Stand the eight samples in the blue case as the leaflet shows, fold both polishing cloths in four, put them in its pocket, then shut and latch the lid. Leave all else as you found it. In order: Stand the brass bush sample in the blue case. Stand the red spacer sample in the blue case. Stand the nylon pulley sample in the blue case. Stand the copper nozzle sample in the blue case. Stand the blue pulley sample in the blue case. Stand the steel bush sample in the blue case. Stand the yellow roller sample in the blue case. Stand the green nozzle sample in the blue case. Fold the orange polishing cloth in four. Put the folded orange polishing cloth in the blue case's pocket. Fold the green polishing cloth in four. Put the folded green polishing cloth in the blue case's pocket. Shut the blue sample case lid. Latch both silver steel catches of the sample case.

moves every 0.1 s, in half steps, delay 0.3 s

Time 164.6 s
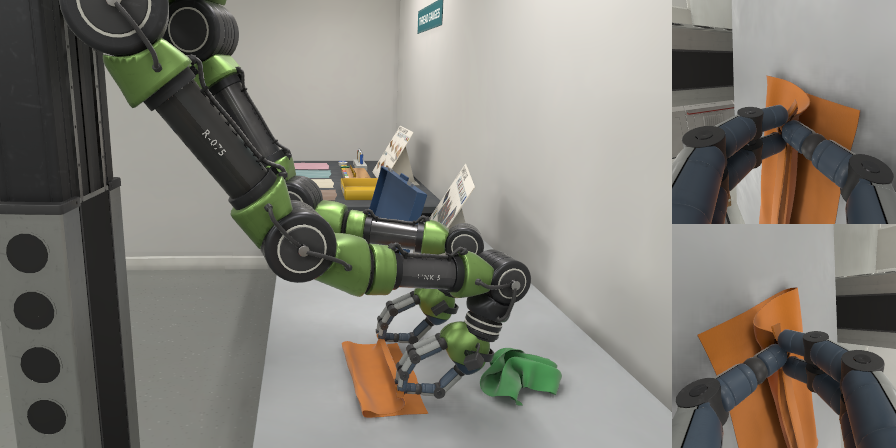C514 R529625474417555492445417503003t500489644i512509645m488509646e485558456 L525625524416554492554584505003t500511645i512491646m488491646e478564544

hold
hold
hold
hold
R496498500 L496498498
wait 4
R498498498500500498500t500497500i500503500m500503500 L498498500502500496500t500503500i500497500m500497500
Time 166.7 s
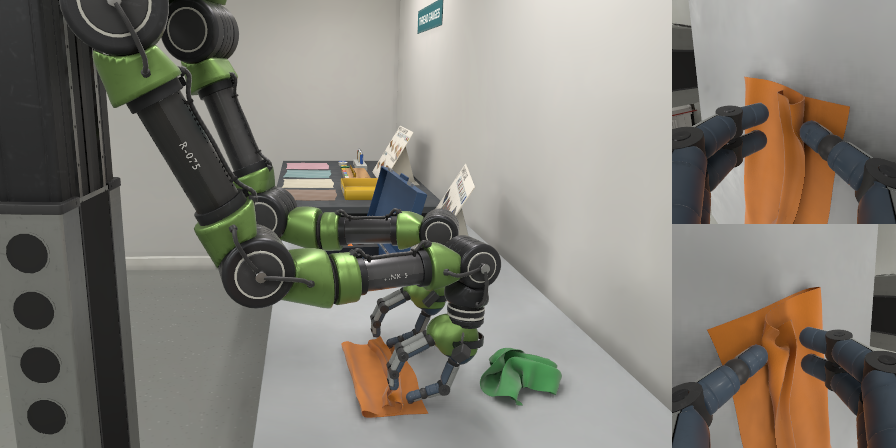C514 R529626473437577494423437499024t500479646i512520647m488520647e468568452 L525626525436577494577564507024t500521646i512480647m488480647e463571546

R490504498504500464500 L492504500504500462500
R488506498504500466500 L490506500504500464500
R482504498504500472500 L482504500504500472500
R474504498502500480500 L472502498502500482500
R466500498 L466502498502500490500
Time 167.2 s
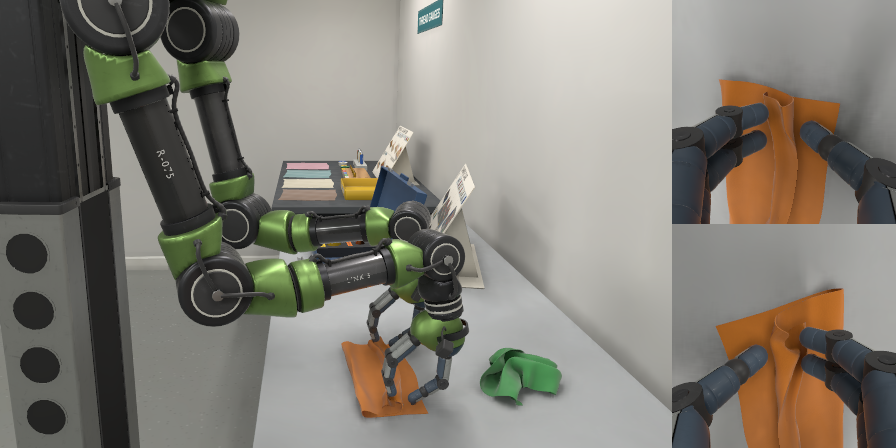C514 R528627473460591496409460497024t500479646i512520647m488520647e453573449 L525627525460592496591540509024t500521646i512480647m488480647e449574548

R466496498500500494500 L464500496500500494500
R478486500502500488500 L474490498502500490500
R492476500502498480500 L486478500502500482500
R506472502504498474500 L500472502502500476500
R516472502504500472500 L512470502502500472500
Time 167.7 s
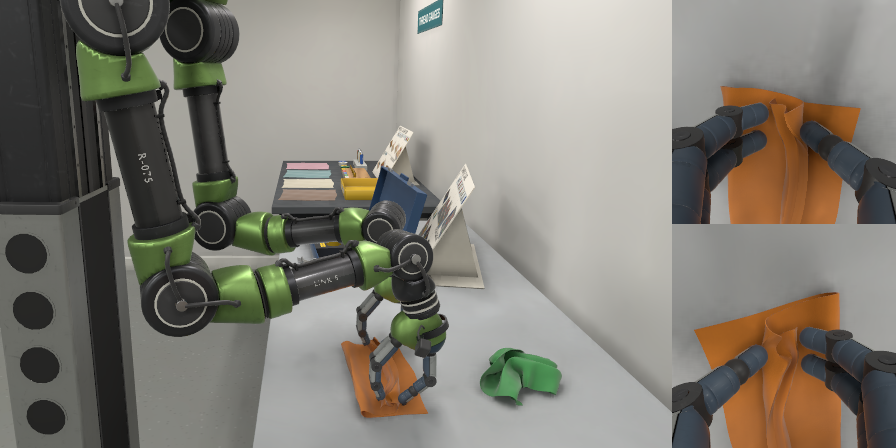C514 R523627473467594496406467497024t500479646i512520647m488520647e443575446 L520628524467594497594533509024t500521646i512480647m488480647e439575551

R524478502504500472500 L522476504504500472500
R530486502504500472500 L528484502504500472500
R532494502502500474500 L532492502504500474500
R534502502502500476500 L534500502502500476500
R530508502502500480500 L532508502502500478500
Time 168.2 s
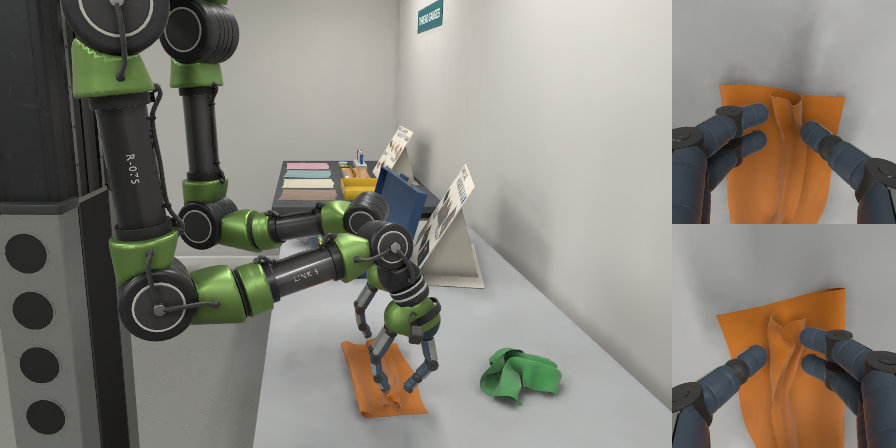C514 R527623473485599498401485496024t500479646i512520647m488520647e437575444 L523623525485599499598515509024t500521646i512480647m488480647e433576553

R526516502502500484500 L528516502502500482500
R516522500502500488500 L518522500502500486500
R508526500 L508524500
R502522500 L502522500500500496500
R500516500 L500516500
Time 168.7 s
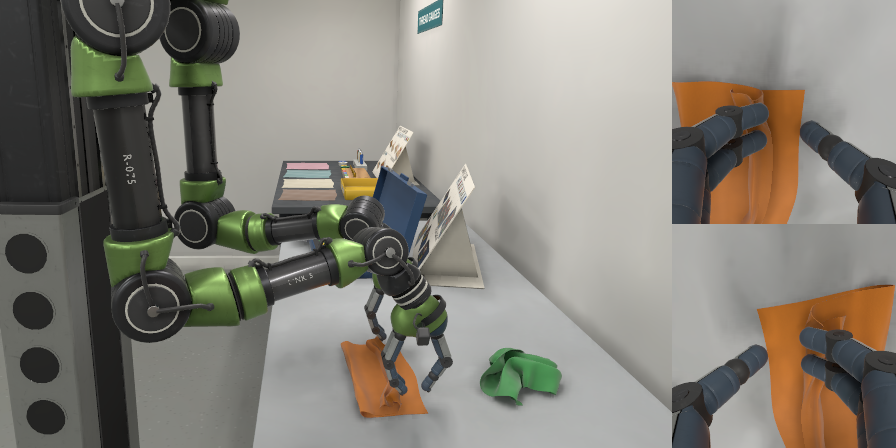C514 R534625474498600499400498496024t500479646i512520647m488520647e436576444 L529625525499600500600501510024t500521646i512480647m488480647e432576553

hold
L498504500
hold
hold
hold
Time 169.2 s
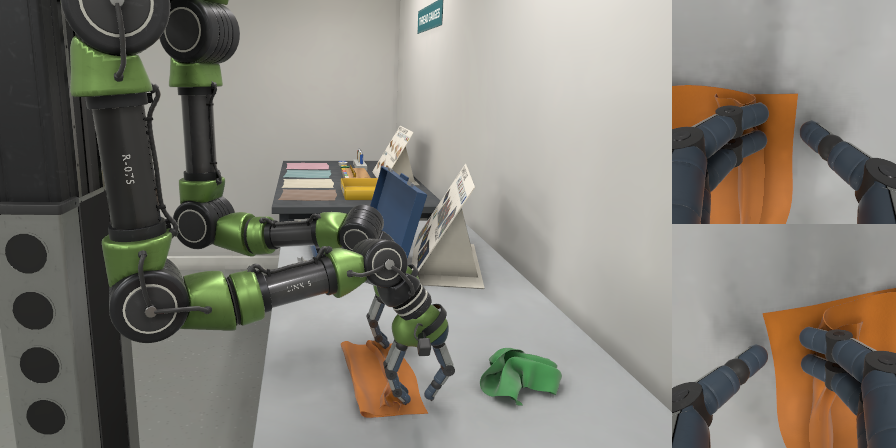C514 R534628474500600500400500496024t500479646i512520647m488520647e435576443 L530628525500600500600500510024t500521646i512480647m488480647e431576553

hold
R500500498 L500500502
R500502498 L500502504
R504504496 L502502506
R504506494 L504504506
R504508496 L504508506
R502508498 L502510504
R500508500 L500508502
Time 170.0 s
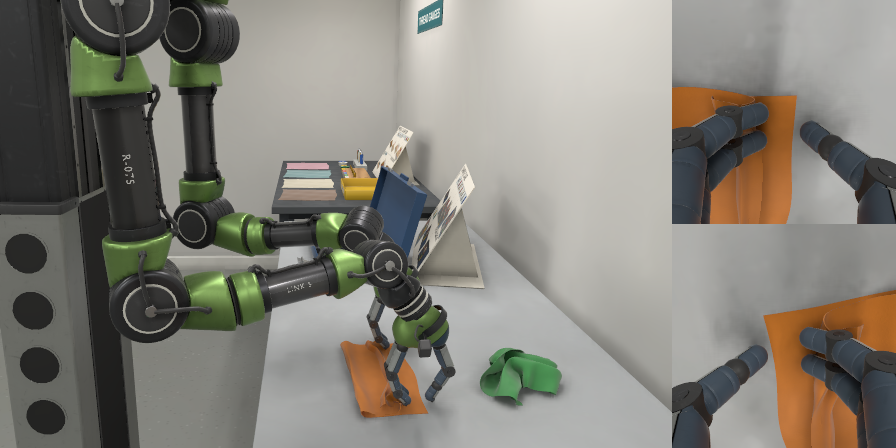C514 R535629473500600500400500496024t500479646i512520647m488520647e436576443 L530628526500600500600500509024t500521646i512480647m488480647e431576553

R498506500 L498506500
hold
hold
hold
Rt500505500i500496500m500496500 Lt500495500i500504500m500504500
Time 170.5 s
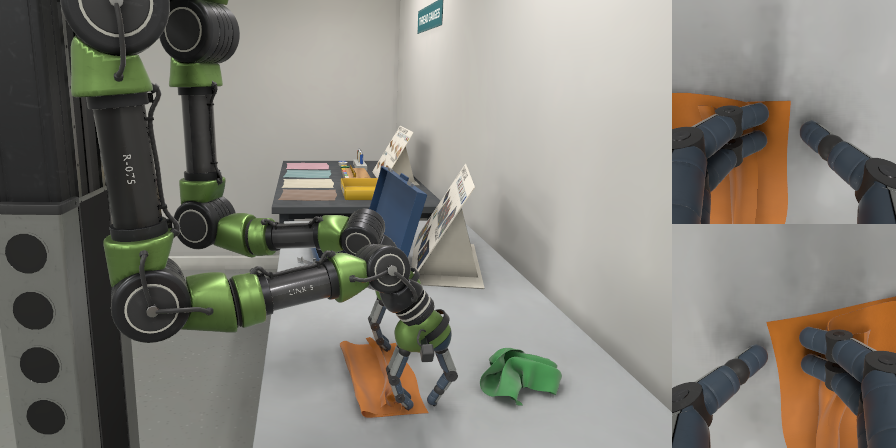C514 R535630473500600500400500496024t500479646i512520647m488520647e436575443 L531630526500600500600500510023t500521646i512480647m488480647e432576553

Ri500495500m500495500 Lt500494500i500505500m500505500
Rt500505500m500495500 Li500505500
Rt500506500i500495500m500495500 Lt500494500i500505500m500505500
Rt500505500i500495500m500495500 Lt500494500i500505500m500505500
Rt500505500m500495500 Lt500494500i500505500
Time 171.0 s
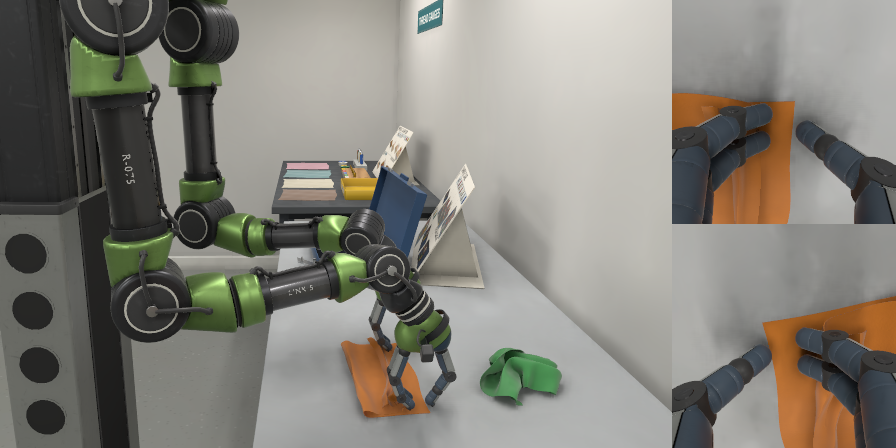C514 R535630473500600500400500496016t500483646i512516646m488516647e436575444 L531630526500600500600500510014t500516646i512484647m488484646e432576553

Rt500505500i500496500m500495500 Lt500494500i500505500m500505500
Rt500505500i500496500m500495500 Lt500494500i500505500m500505500
Rt500505500i500496500m500495500 Lt500494500i500505500m500505500
Rt500505500i500495500m500495500 Lt500494500i500505500m500505500
Rt500506500i500495500m500495500 Lt500494499i500506500m500505500
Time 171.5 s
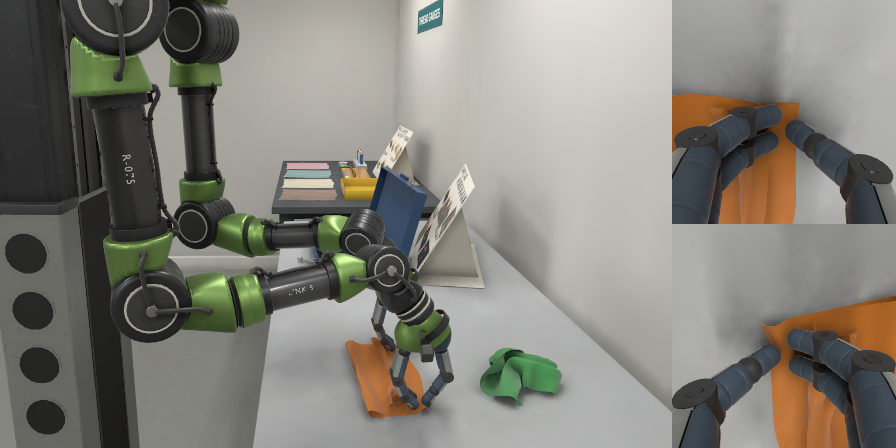C514 R535630473500600500400500496002t500490646i512510646m488509647e436576443 L531630526501600500600499510001t500508646i512491647m488491647e432576553

Rt500506500i500495500m500494500 Li500506499m500505500
Rt500502499i500494499m500493499 Li500507499m500505500
Ri500493499 Lt500492496i500506497m500504498
Rt500512495i500492497m500491496 Lt500484492i500512494m500510495
R498506498t500520490i500487493m500486493 Lt500476487i500517491m500515492
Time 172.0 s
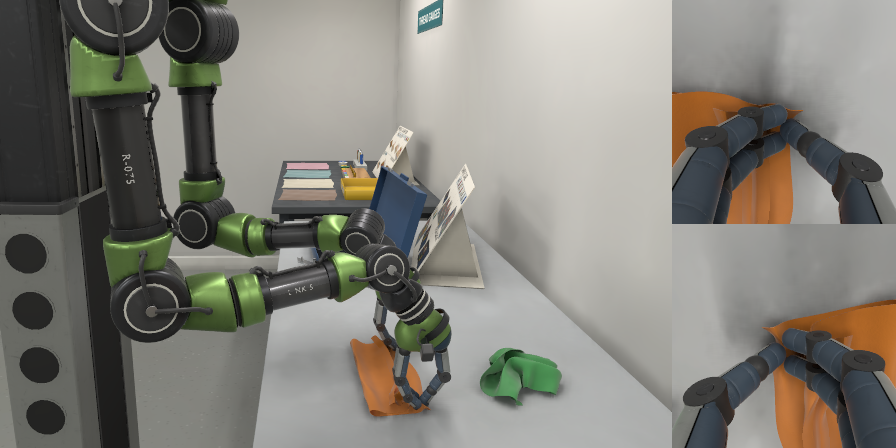C514 R535630473500600500400500496000t500492647i512506648m488505648e436575443 L531630526501600500600499510000t500506647i512494648m488496647e432576553

Rt500527485i500483490m500482490 Lt500477487i500517492m500516492
Rt500525486 Li500516492
hold
Rt500523487m500484491 Lt500481488m500515492
hold
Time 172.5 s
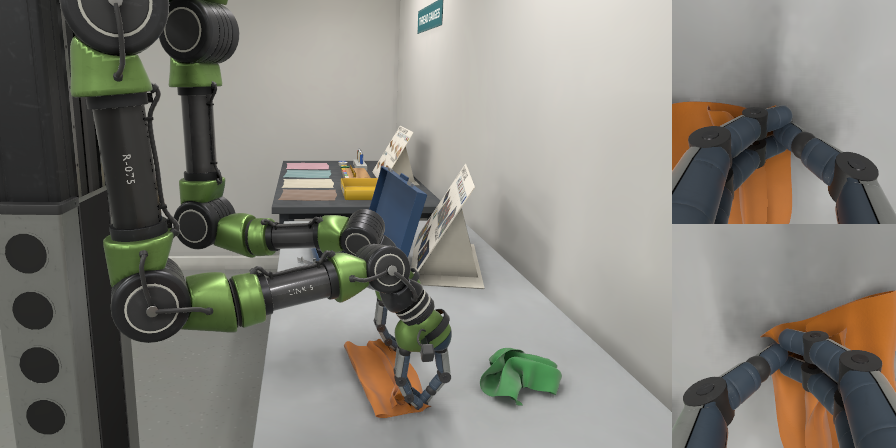C514 R535630473500600500400500495000t500495646i512505647m488503647e436576444 L531630526500600500600500510000t500500645i512497646m488498646e432576553

hold
L498502500
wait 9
R496502498t500521488i500485492m500486492 L498500500t500483490i500514493m500513493
R496500498t500507495i500497497m500498497 L498498500t500498496i500501497m500501497
Rt500486499i500514500m500516500 Lt500518500i500484500m500483500
Rt500477500i500520500m500519500 Lt500522500i500481500m500480500
Rt500474501i500523500m500524501 Lt500525502i500478502m500478502
Rt500485500i500515500m500515500 Li500485501m500485501
Rt500494500i500510500m500508500 L498498500
Ri500503500 Li500495500m500495500
Rt500501500i500499500
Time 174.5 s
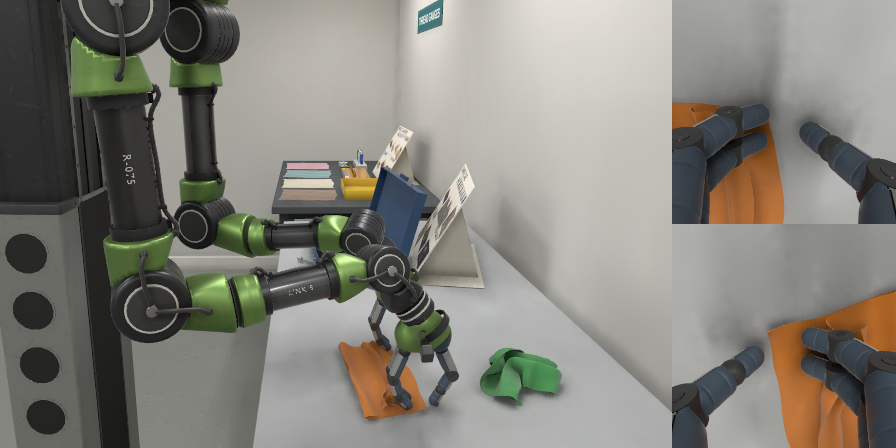C514 R535630473500600500400500496039t500471645i512528646m488526646e436576443 L531630526500600500600500510035t500527645i512475647m488475646e432576553

Rt500501500 Li500499500m500499500
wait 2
R498494500 L498494500
R498488500 L498488500
R498480500 L498480500
R496476500 L496474498
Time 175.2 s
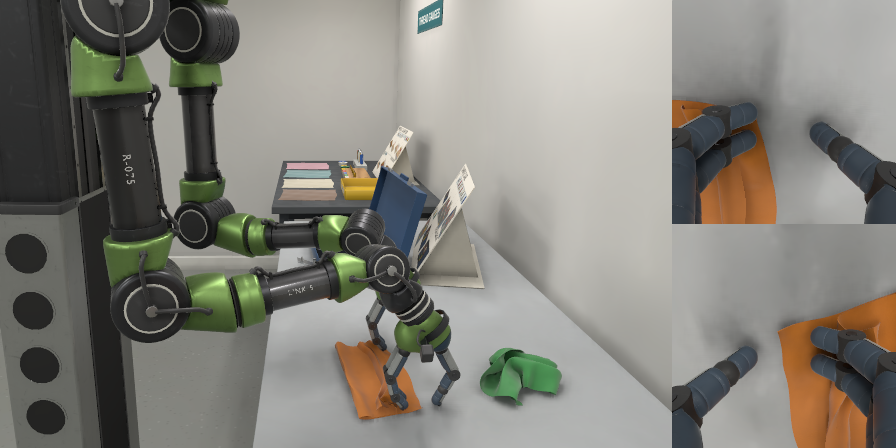C514 R535630473500600500400500496040t500471645i512528646m488527646e436576443 L531630526500600500600500510039t500528645i512472647m488472646e432576553

R492474502 L490472496
R486476502500500502500 L484476492500500502500
R480480504 L478482488500500504500
R474486504498500504500 L474488484
R472492504498500504500 L472492484498500504500
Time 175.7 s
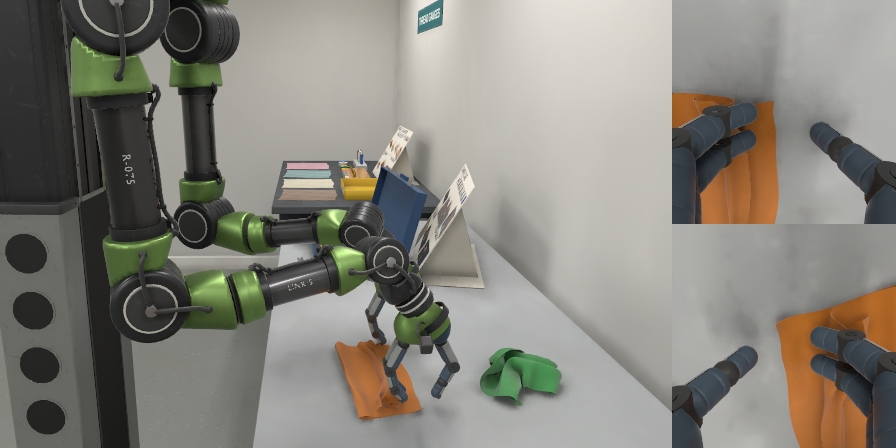C514 R534626473500600500400500496040t500471645i512528646m488527646e435576443 L530625526500600500600500510039t500528645i512472647m488472646e431576553

R472498504500500504500 L472498484498500504500
R474506504500500504500 L476506486
R480512504 L480512488
R486516502 L486516492500500502500
R492516502 L492516496
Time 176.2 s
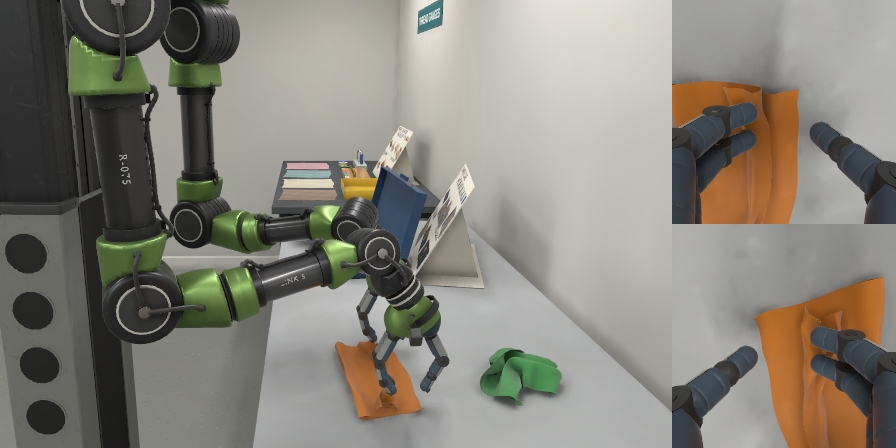C514 R529624474497600500400497496040t500471645i512528646m488527646e433576442 L525624523498600500600503509039t500528645i512472647m488472646e429575554

L496512498
R498506500
hold
hold
hold
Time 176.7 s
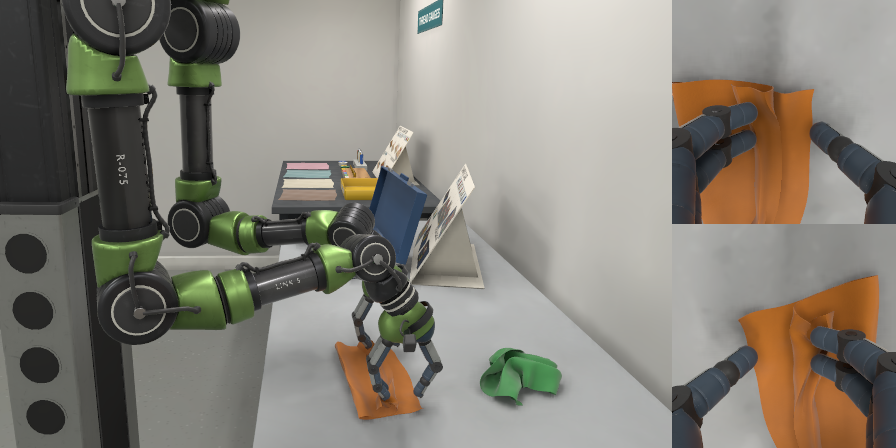C514 R528627474497600499400497495040t500471645i512528646m488527646e432576442 L523627522496600500599504509039t500528645i512472647m488472646e429575555

R494498500 L494498498
R490498498 L490498496
R484496498 L486498494
R480496496 L482496492
R476496496 L478496492
R474498494 L478496492
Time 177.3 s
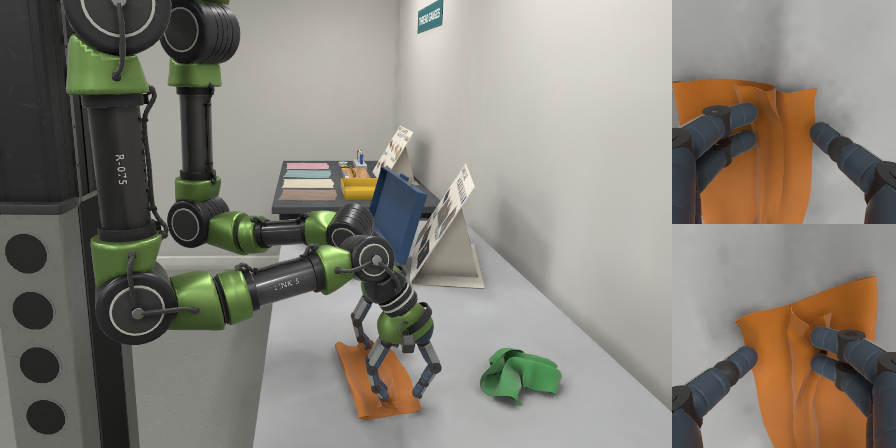C514 R527627474497600499400497496040t500471645i512528646m488527646e431576442 L522627521497600500599503509039t500528645i512472647m488472646e428575555

R478504496 L482504494
R486510498 L488510496
R492514498 L494514498
R496514500 L498514498
hold
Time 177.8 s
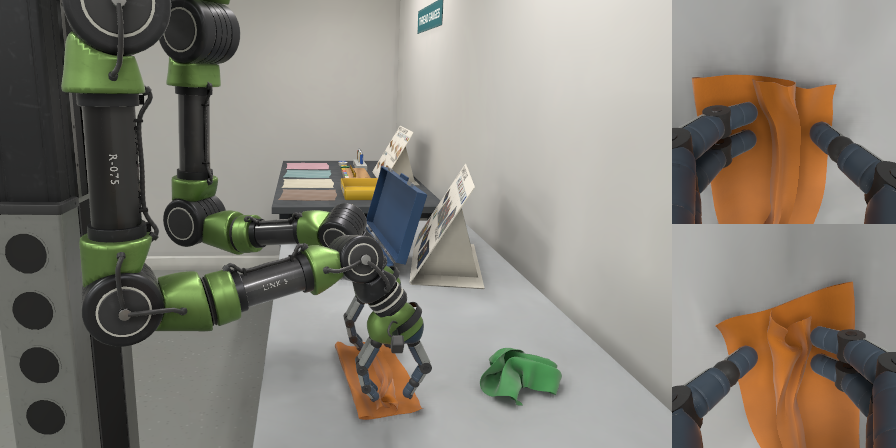C514 R523627473497600499400497496040t500471645i512528646m488527646e427575440 L519627520497600500599503509039t500528645i512472647m488472646e426575556

L498504500
hold
hold
hold
Rt500504500i500497500m500496500 Lt500496500i500504500m500504500
Rt500505500i500496500 Lt500495500i500505500
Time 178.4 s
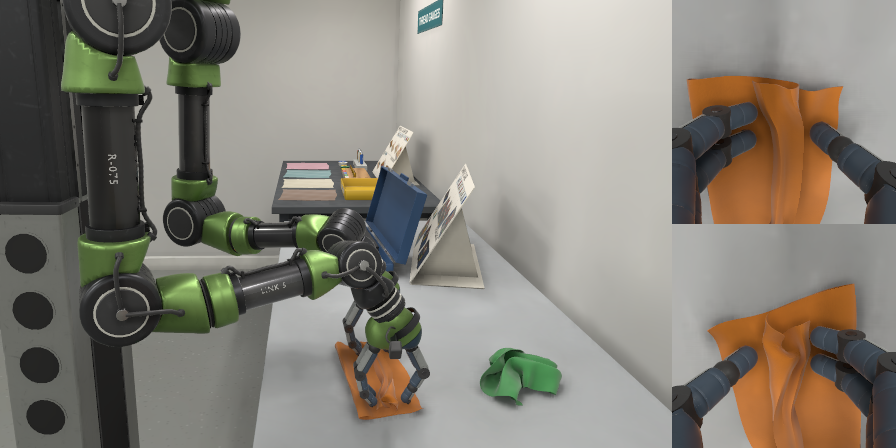C514 R522629473497600499400497496040t500471645i512528646m488527646e427575440 L519629520497600500599503509039t500528645i512472647m488472646e426575556

Ri500496500m500496500 Lt500495500i500505500m500505500
Rt500504500i500496500m500496500 Lt500495500i500505500m500504500
Rt500504500i500496500m500496500 Lt500495500i500505500m500504500
Rt500504500i500496500m500496500 Lt500495500i500505500m500504500
Rt500504500i500496500m500496500 Lt500495500i500505500m500504500
Rt500504500i500496500m500496500 Lt500495500i500505500m500504500
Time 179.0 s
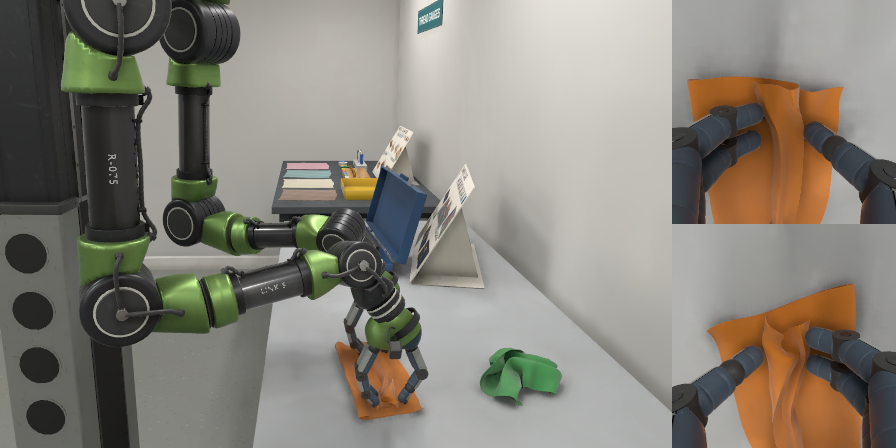C514 R522629473497600499400497496029t500477645i512523646m488523646e427575440 L519629520497600500599503509027t500522645i512478647m488477646e426575556

Rt500504500i500496500m500496500 Lt500495500i500505500m500504500
Rt500504500i500496500m500496500 Lt500495500i500505500m500504500
Rt500504500i500496500m500496500 Lt500495500i500505500m500504500
Rt500504500i500496500m500496500 Lt500495500i500505500m500504500
Rt500504500i500496500m500496500 Lt500495500i500505500m500504500
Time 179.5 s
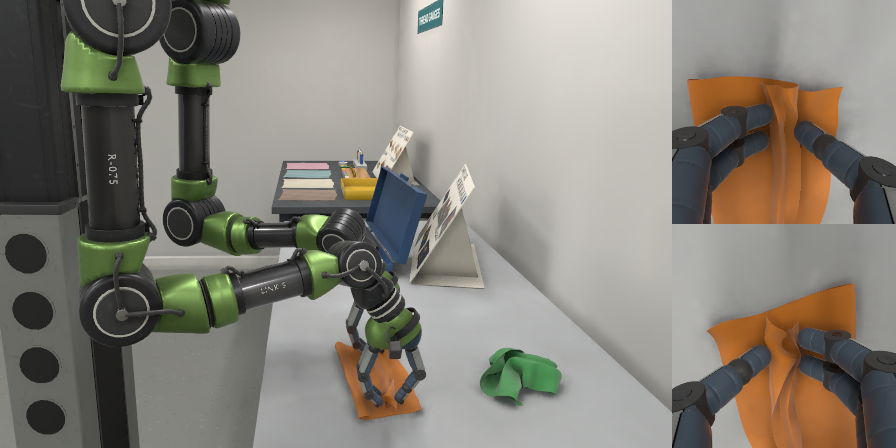C514 R522629473497600499400497496018t500483645i512517646m488517646e427575440 L519629520497600500599503509014t500515645i512485647m488483646e426575556

Rt500504500i500496500m500496500 Lt500495500i500505500m500504500
Rt500504500i500496500m500496500 Lt500495500i500505500m500504500
Rt500505500i500496500m500495500 Lt500495500i500506500m500504500
Rt500505500i500496500m500495500 Lt500495500i500506500m500505500
Rt500505500i500495500m500495500 Lt500495499i500507499m500505500
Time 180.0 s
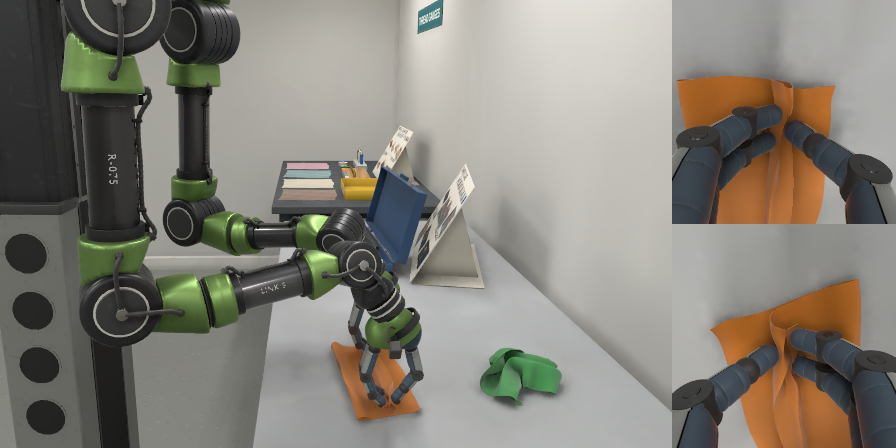C514 R522629473497600499400497496007t500488645i512512646m488512646e427575440 L519629520497600500599503509001t500508646i512492647m488488646e426575556

Rt500505500i500495500m500495500 Lt500498499m500505500
Rt500506500i500494500m500494500 Li500504498m500506500
Rt500501499i500493499m500493499 Lm500506499
Ri500491499m500492499 Li500504498
Rt500510496i500493497m500493497 Lt500489495i500510496m500507496
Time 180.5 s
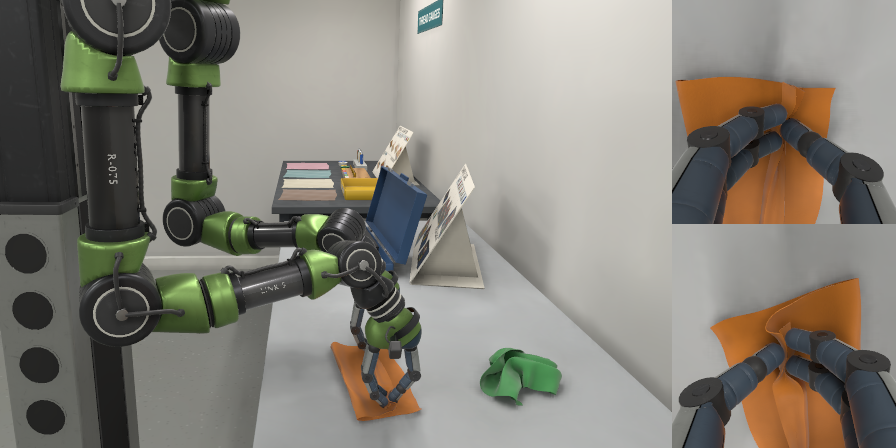C514 R522629473497600499400497496000t500492647i512509648m488508648e427575440 L519629520497600500599503509000t500507647i512494648m488493647e426575556

Rt500519492i500488494m500488494 Lt500481490i500515493m500513493
Rt500527487i500483491m500483491 Lt500476486i500520490m500517491
Rt500527485i500481489m500481489
Ri500480490
Li500518491
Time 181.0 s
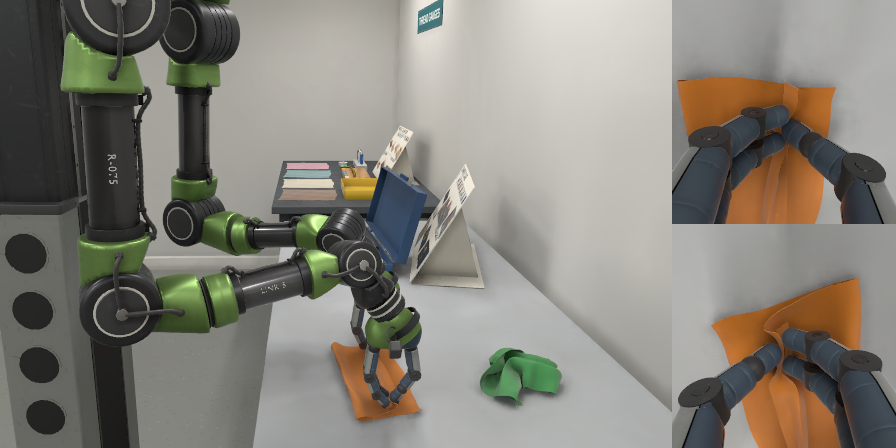C514 R522629473497600499400497496000t500491647i512508648m488506648e427575440 L519629520497600500599503509000t500505646i512497647m488495647e426575556

Rm500480490
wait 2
R496496498 L496496500
R496490498t500525486 L494490500500500498500
R494478498500502498500 L492478500
R490466498500502496500 L488466500500500496500
R482456498502500494500 L480454498500500494500
R474452498502500494500 L470450498
R464454496 L460452496
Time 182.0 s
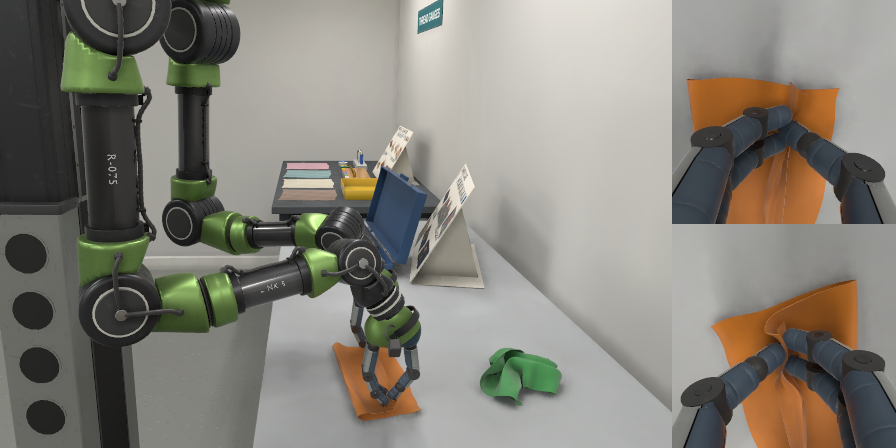C514 R522627473497600499400497496000t500493646i512508648m488507648e426575440 L518627520497600500600503509000t500505645i512497647m488496646e425575557

R456458494 L454456496
R450466494 L448462494
R446472494 L444470494
R442482494 L440478492
R440490492 L438488492
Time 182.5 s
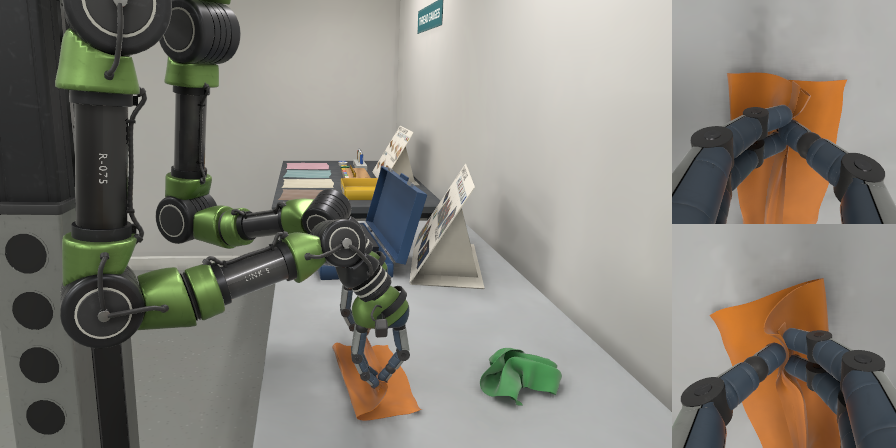C514 R516618472500600500400500496000t500493646i512508648m488507648e420575436 L511618519500600500600500509000t500505645i512497647m488496646e419574561

R438502492 L438498492
R440510494 L438510494500500500500
R442518494 L438520494
R444524494 L440524494
R444526494 L442528494
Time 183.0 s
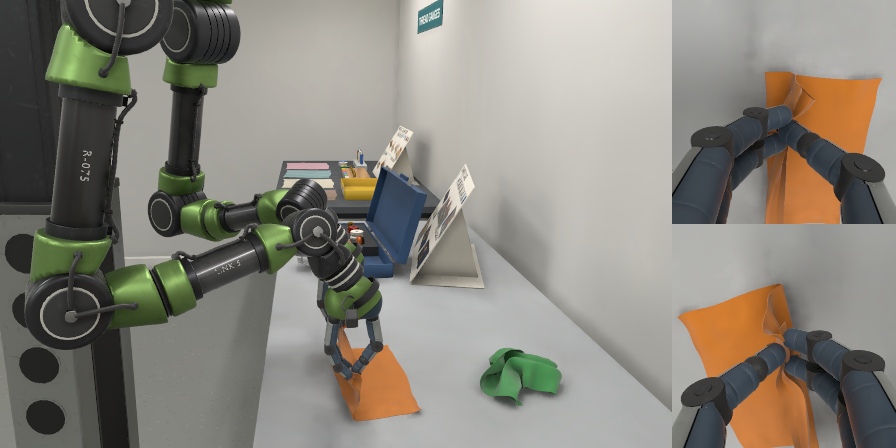C514 R505616471500600500400500496000t500493646i512508648m488507648e410572430 L500615518500600500600500509000t500505645i512497647m488496646e413572568

R446528494 L444532494
R446532494 L446534494
R448534494 L448536496
R452534494 L454536496
R460530496 L460536496
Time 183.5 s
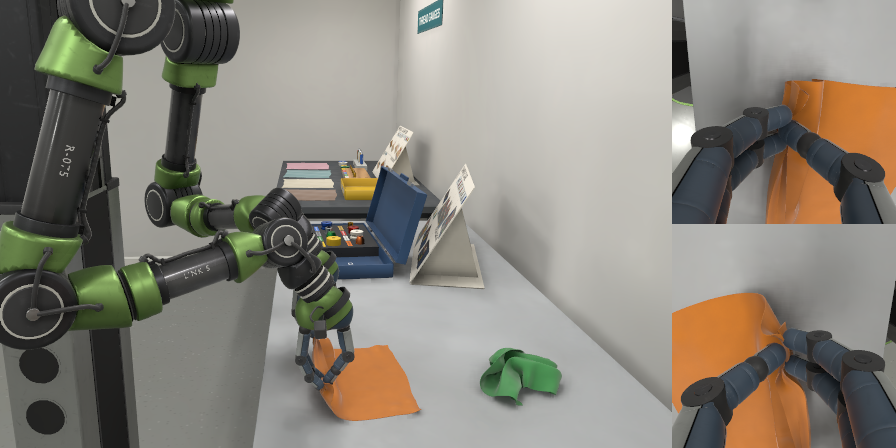C514 R494621470500600500400500496000t500493646i512508648m488507648e402569423 L488620517500600500600500510000t500505645i512497647m488496646e410569577

R470524498 L470528498
R480518498 L478520498
R488510498
hold
hold
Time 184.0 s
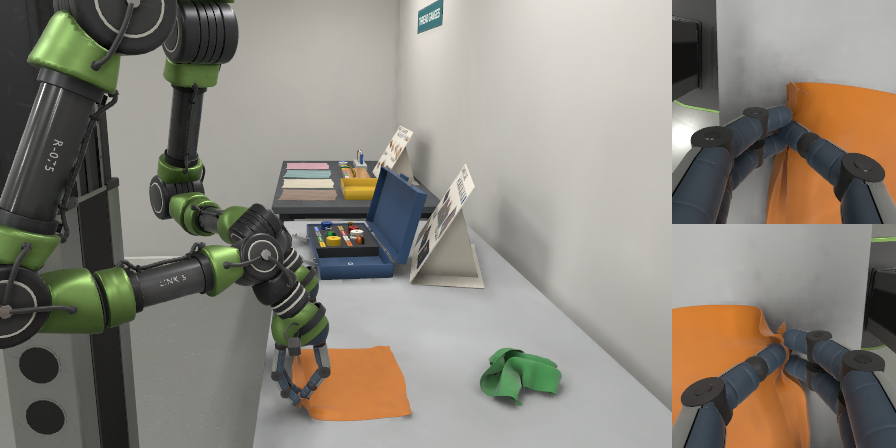C514 R485627470500600500400500496000t500493646i512508648m488507648e399566417 L480627516500600500600500509000t500505645i512497647m488496646e410568583

hold
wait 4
R502500500
L500502500
hold
hold
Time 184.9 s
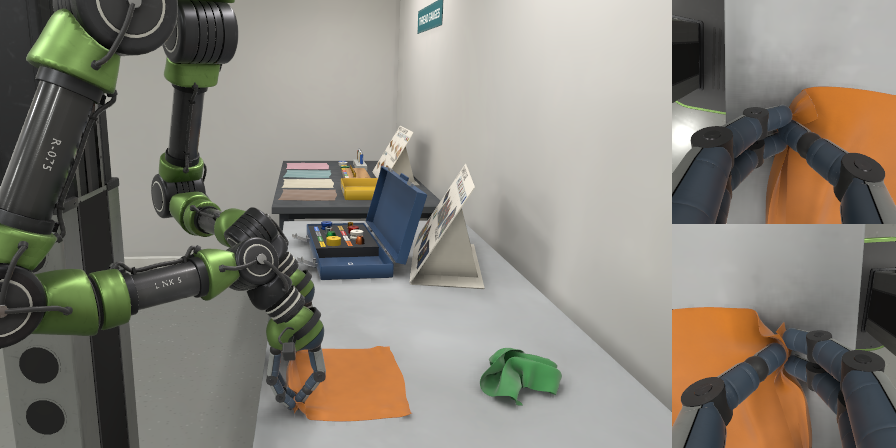C514 R484628469500600500400500496000t500493646i512508648m488507648e399565416 L479628516500600500600500509000t500505645i512497647m488496646e411567584

L500500502
hold
hold
hold
L500500500
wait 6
R498496500t500524487i500481491m500480490 L500496500t500479488i500517491m500515492
R498492500t500515492i500489494m500489494 L500492500t500489493i500508494m500507495
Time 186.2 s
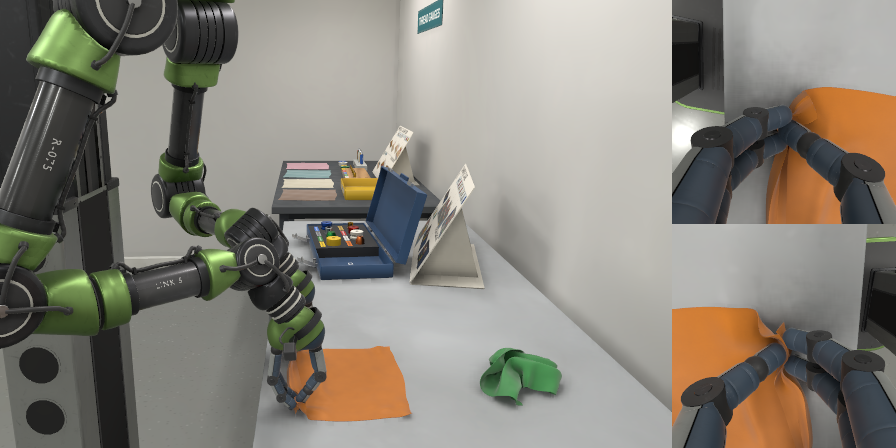C514 R484628469500600500400500496000t500493646i512508648m488507648e399566416 L479628516500600500600500509000t500505645i512497647m488496646e410567583

R498488500t500496497i500505497m500505497 L500488500t500507498i500491498m500492499
R500486500t500483499i500515499m500516499 L500486500t500519500i500482499m500481500
R500484500t500480500i500517499m500518499 L498484500t500522501i500478500m500479501
R500484500i500514501 L498484500i500483501m500485501
R500482500t500493500i500507500m500507500 L500482500t500507501i500492501
R500484500t500499500i500502500m500502500 L500482500
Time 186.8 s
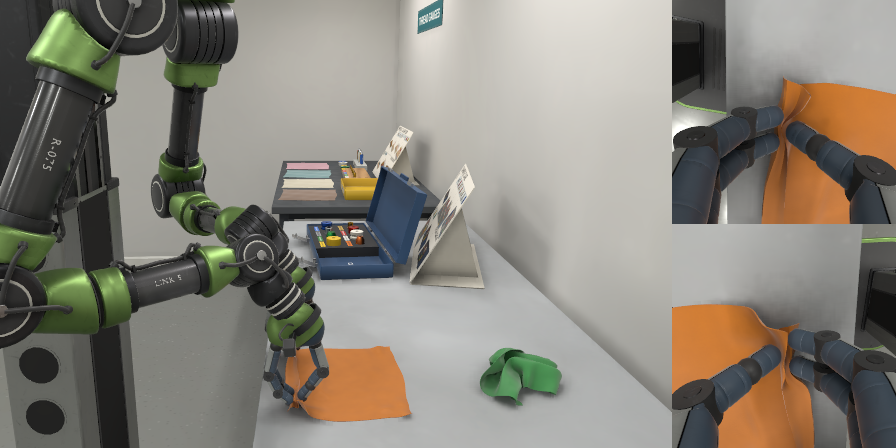C514 R484626469500600500400500496021t500481645i512518646m488518646e399565416 L479626516500600500600500509019t500519645i512483646m488482646e410567584

R500488500
hold
hold
hold
hold
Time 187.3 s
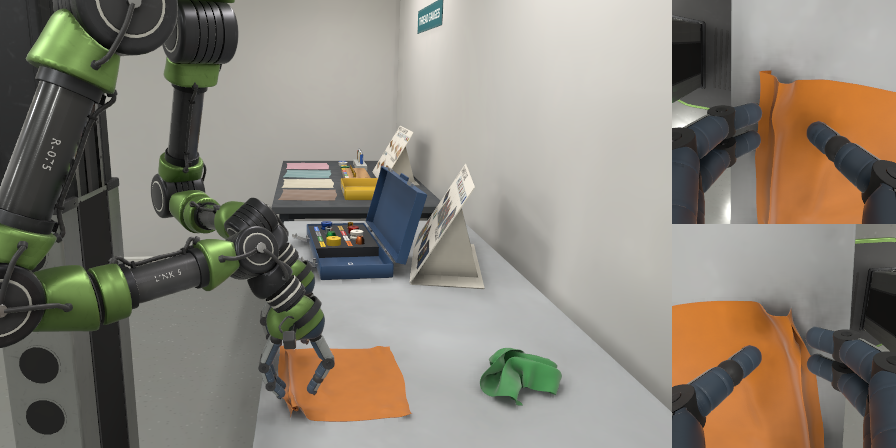C514 R484623469500600500400500496033t500474645i512525646m488525646e398565416 L479623516500600500600500509034t500526646i512475647m488475646e410567584

R504498500 L504498500
R510498502 L512498500
R522498502 L526498500500502500500
R532498504500498500500 L538498500
R540496504 L546496502500504500500
R542498504 L550496502
R542500504498498500500 L552498502500504498500
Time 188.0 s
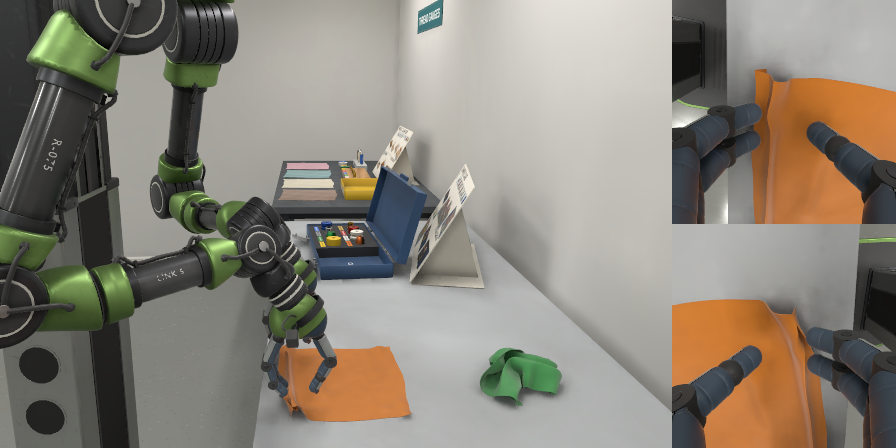C514 R486623470500600500400500496033t500474645i512525646m488525646e400567419 L481623516500600500600500509034t500526646i512475647m488475646e410568581

R542506504 L550504502502504498500
R538516502500498500500 L544514500
R530524502 L538524500
R522524502 L528524500
R514518500 L518520500
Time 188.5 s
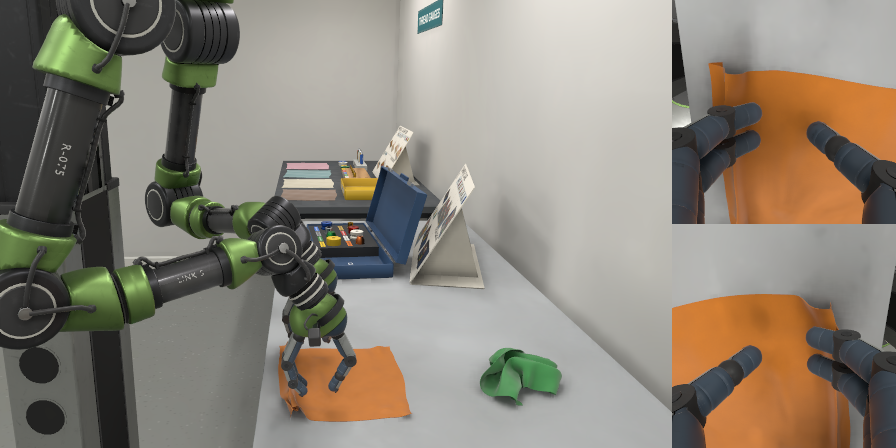C514 R495623470500600500400500495033t500474645i512525646m488525646e404570425 L492623516500600500600500506034t500526646i512475647m488475646e411571573

L508512500
R502504500
hold
hold
R500500500
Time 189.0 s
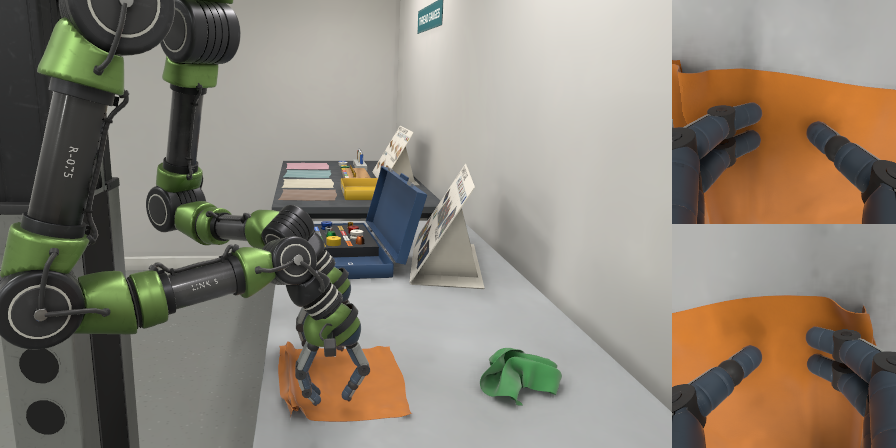C514 R499627470499600500400499494033t500474645i512525646m488525646e406571428 L496627516500600501600500506034t500526646i512475647m488475646e413572570

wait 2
R498502500 L500502500
R498504500 L500504500
R498508500 L500508500
R500510500 L498510500
R500512500 L498512500
R500512500 L498512500
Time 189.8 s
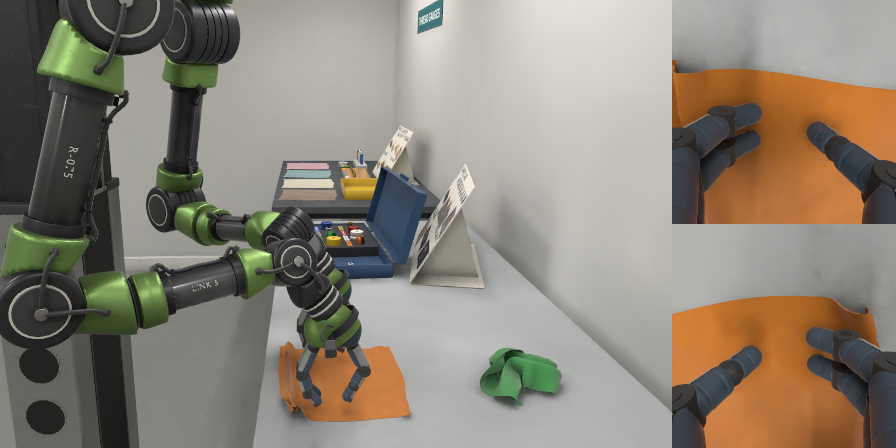C514 R499628470500600500400500494033t500474645i512525646m488525646e406571428 L496627516500600500600500506034t500526646i512475647m488475646e413572570

R500510500 L500510500
R498508500 L500508500
hold
hold
hold
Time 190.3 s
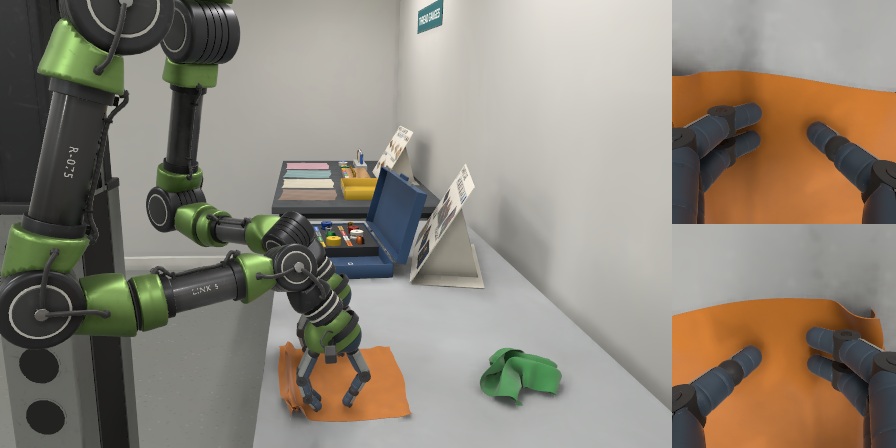C514 R499630470500600500400500494033t500474645i512525646m488525646e406571428 L496630516500600500600500506034t500526646i512475647m488475646e413572570

Rt500504500i500497500m500496500 Lt500495500i500504500m500504500
Ri500496500 Li500505500
Rt500504500m500496500 Lt500495500m500504500
Rt500504500i500496500m500496500 Lt500495500i500505500m500504500
Rt500504500i500496500m500496500 Lt500495500i500505500m500504500
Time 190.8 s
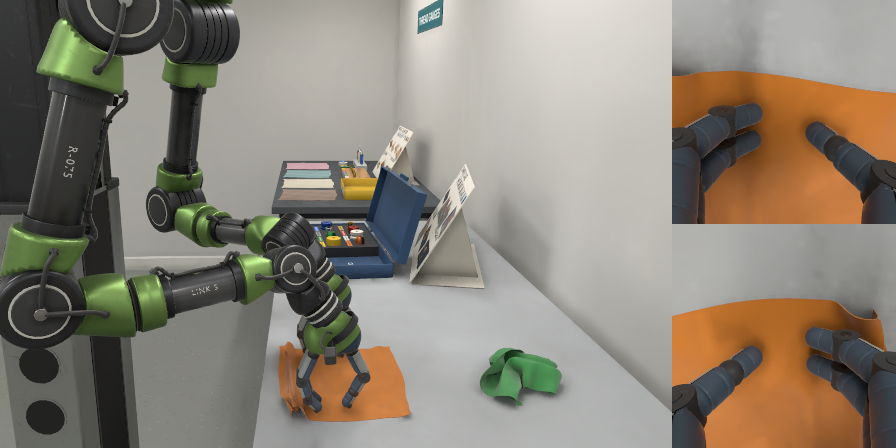C514 R499630470500600500400500494029t500477645i512523646m488522646e406571428 L496630516501600500600499506028t500523646i512478646m488477646e413572570

Rt500504500m500496500 Lt500495500m500504500
Rt500504500i500496500m500496500 Lt500495500i500505500m500504500
Rt500504500i500496500m500496500 Lt500495500i500505500m500504500
Rm500496500 Lt500495500m500504500
Rt500504500i500496500m500496500 Lt500495500i500505500m500504500
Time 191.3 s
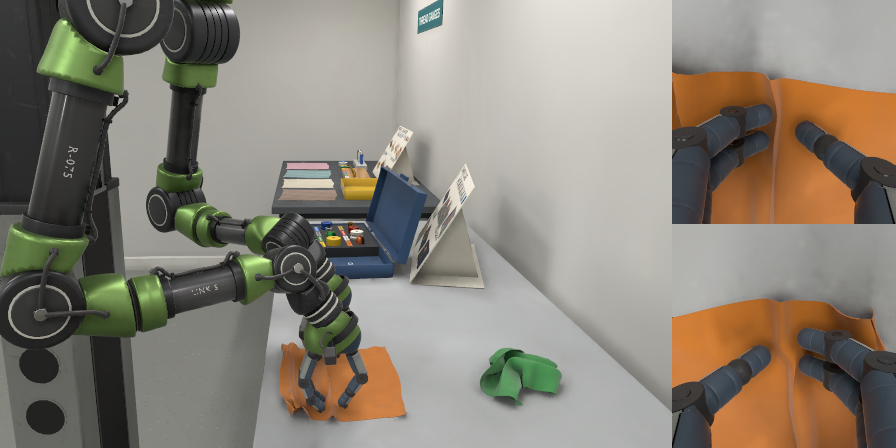C514 R499630470500600500400500494017t500483645i512517646m488517646e406571428 L497630516501600500600499506014t500515645i512485646m488483646e413572570

Ri500496501m500496501 Lt500495500i500505500m500504500
Rt500503501m500496501 Lt500496500m500504500
Rt500503500i500496500m500495500 Lt500496500i500505500m500504500
Rt500504500i500495500m500495500 Lt500496500i500505500m500504500
Rt500505500i500495500m500494500 Lt500495500i500505500m500505500
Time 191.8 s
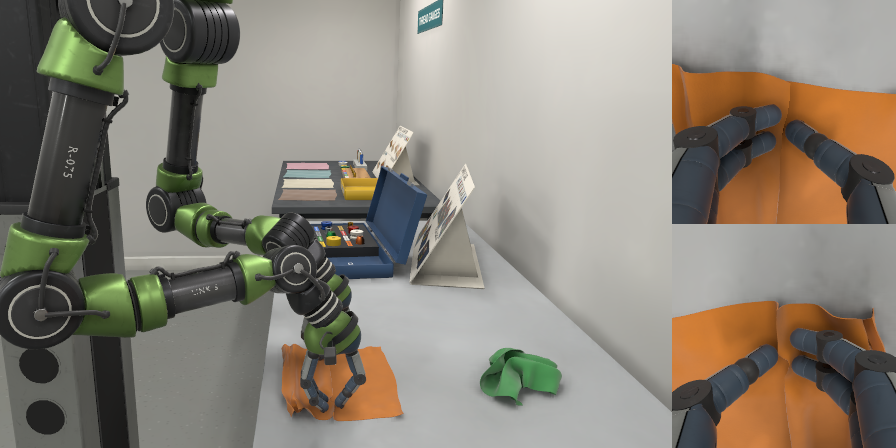C514 R499630470500600500400500494008t500487645i512512647m488512647e406571428 L496630516501600500600499506002t500509645i512490647m488488646e413572570

Ri500495500m500495500 Lt500495500i500506500m500505500
Rt500505500i500495500m500494500 L498504502t500499500i500507500m500505500
Rt500505500i500494500m500493500 Lt500500499i500502499m500506500
Rt500501499i500493499m500498499 Lm500506500
Rt500506498i500495498m500494498 Lt500496498i500504498m500502499
